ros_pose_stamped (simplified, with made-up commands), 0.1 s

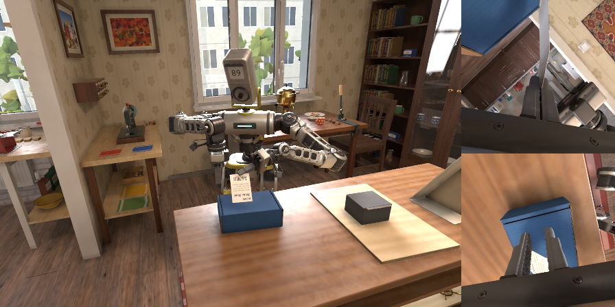R 528 -50 191, 0 0 -100, -96 -29 0, 20. L 471 29 192, 59 -76 -28, 57 15 81, 0. Base. Camera 1399 179 636, -92 -18 -36, -18 98 -4
right_pose: {position: {x: 0.5275, y: -0.0495, z: 0.1914}, orientation: {x: -0.802, y: 0.597, z: 0.001, w: 0.000}}
right_gripper: {position: 0.0197}
left_pose: {position: {x: 0.4714, y: 0.0289, z: 0.1921}, orientation: {x: 0.650, y: 0.464, z: 0.028, w: 0.601}}
left_gripper: {position: 0.0003}
base: {forward: 0.0000, left: 0.0000, turn_left: 0.000}

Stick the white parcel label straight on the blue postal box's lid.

right_pose: {position: {x: 0.5279, y: -0.0484, z: 0.1914}, orientation: {x: -0.803, y: 0.597, z: 0.000, w: 0.000}}
left_pose: {position: {x: 0.4714, y: 0.0295, z: 0.1921}, orientation: {x: 0.650, y: 0.464, z: 0.028, w: 0.601}}
base: {forward: 0.0000, left: 0.0000, turn_left: 0.053}
